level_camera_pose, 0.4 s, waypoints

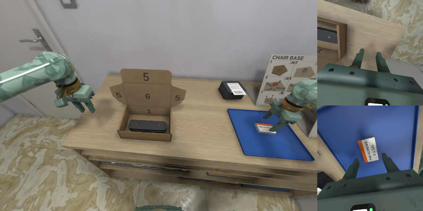R 557 500 333, 0 100 -1, -16 -1 -99, 66. L -312 396 333, 0 100 1, -100 0 7, 36. Base. Head 0 48. Camera 564, 0 74 67, 100 0 0
R639625333500600499484499401066 L422599333500600501400500507036 B500500500 E500500

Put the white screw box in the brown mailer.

R641629333500600499484499401066
